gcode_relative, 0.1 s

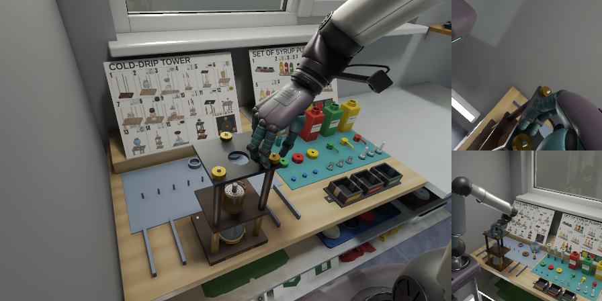R 374 -23 1086, 0 0 -100, -13 99 0, 34, tips 15 22 124, 24 71 125, 7 71 125, -10 40 66, -21 39 59. Base. Camera 93 226 1383, 69 -36 -63, -41 -91 6

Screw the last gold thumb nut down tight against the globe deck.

G91 G1 X0.0 Y0.0 Z0.0 A0.0 B0.0 C0.0 S19.4
M100 (thumb) 0.0 11.9 0.2
M100 (index) 0.0 -10.3 -0.4
M100 (middle) 0.0 -11.0 0.0
